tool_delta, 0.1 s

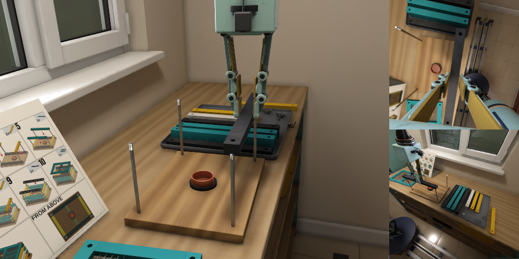R 105 263 791, 0 100 0, 96 0 -29, 29. Base. Camera 492, -2 37 93, 100 5 0

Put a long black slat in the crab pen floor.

R499500506500500500483 B500500500
